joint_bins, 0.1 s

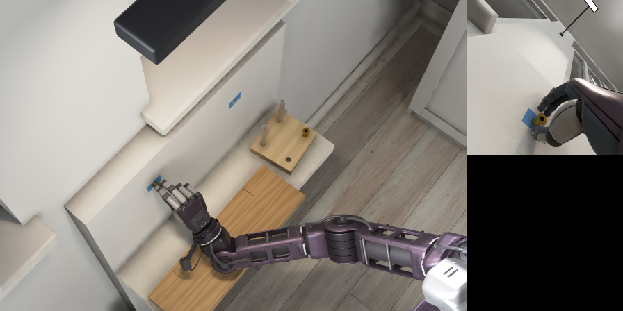R joints 45 0 -65 54 -100 -69 126, 651 44 239, 100 -4 5, -5 0 100, 22, tips 12 22 104, 20 57 105, 5 57 105, -9 34 54, -18 33 49. Torso joints 626. Base. Camera 189 351 1569, 27 -32 -91, -76 -65 0

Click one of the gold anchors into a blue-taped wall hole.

126 132 129 138 131 133 123 71 128 128 128 128 128 128 128 128 128 128 128 128 128 128 128 128 128 128 128
